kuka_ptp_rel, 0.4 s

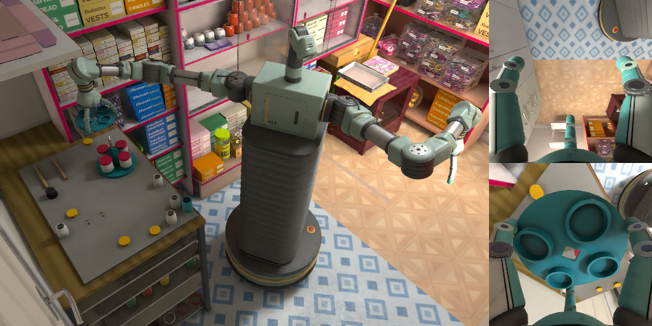R joints 71 87 -48 52 127 -137 -65, 280 -764 227, 0 0 -100, 19 98 0, 142, tips 0 -86 143, 76 43 142, -76 43 142. L joints 102 40 70 115 36 119 71, 49 607 244, 0 0 -100, 0 -100 0, 142, tips 0 82 147, 71 -41 147, -71 -41 147. Torso joints 356. Base. Camera 1296 254 1270, -67 -23 -70, -35 94 3

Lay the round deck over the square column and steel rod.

R: PTP_REL {A1 -0.15, A2 0.55, A3 -0.17, A4 1.20, A5 0.72, A6 -0.10, A7 0.85}
L: PTP_REL {A1 -0.11, A2 0.43, A3 0.29, A4 -0.60, A5 0.17, A6 0.08, A7 0.18}
SET_base({forward 0.3, left -1.1, turn_left -0.01})
